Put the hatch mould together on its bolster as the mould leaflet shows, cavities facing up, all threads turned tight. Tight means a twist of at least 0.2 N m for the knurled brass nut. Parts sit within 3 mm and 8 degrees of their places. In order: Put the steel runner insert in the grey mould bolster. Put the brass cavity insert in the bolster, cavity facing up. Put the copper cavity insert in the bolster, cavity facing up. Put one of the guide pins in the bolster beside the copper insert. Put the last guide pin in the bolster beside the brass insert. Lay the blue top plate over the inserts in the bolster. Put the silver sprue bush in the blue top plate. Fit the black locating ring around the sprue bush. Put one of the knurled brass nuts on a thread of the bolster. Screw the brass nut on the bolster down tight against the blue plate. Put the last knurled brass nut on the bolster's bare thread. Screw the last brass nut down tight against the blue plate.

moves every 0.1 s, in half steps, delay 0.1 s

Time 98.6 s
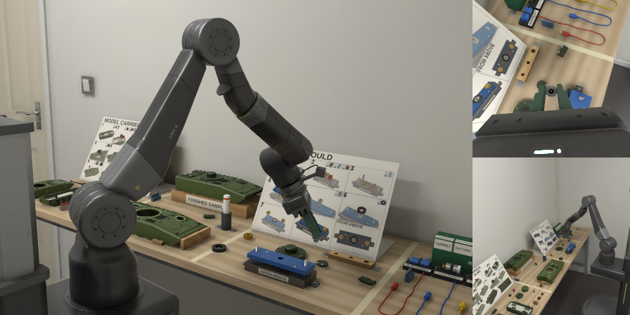C514 R558628555550586492484500401022e488504521

R404502482500494502500
R408510481500494500500
R424518484500494500500
R443524488
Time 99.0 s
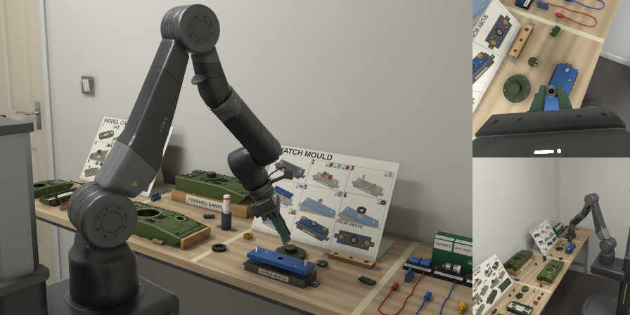C514 R537630551550586495489500401022e477498519

R467524493500498500500
R482522496500498500500
hold
hold
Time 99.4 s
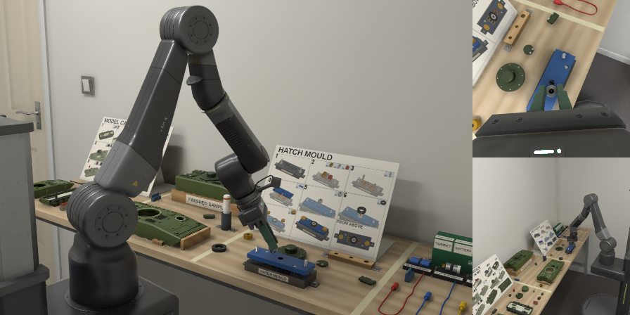C514 R531635549550587495491500400022e476498522

R498498500
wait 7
R500500498
hold
hold
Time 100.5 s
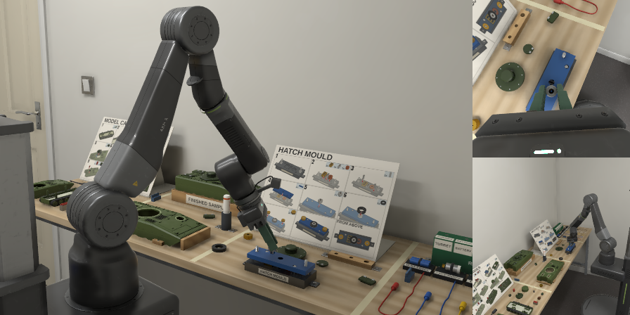C514 R531635549550587495491500400022e477498522

hold
R507500497
R517502497
R523504497498500500500
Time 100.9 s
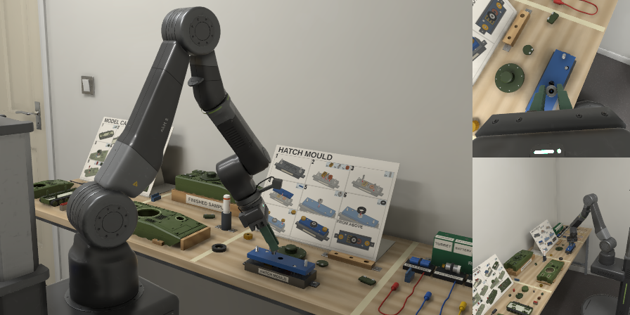C514 R532635549550587495491500400022e477499522

R523504497
R513506497
R505508497
R500508498
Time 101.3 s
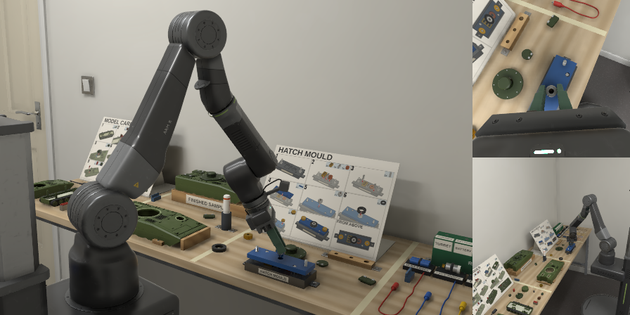C514 R537637549550587495491499400022e480500522

R498510500
R498510500
R498508500
R498508500
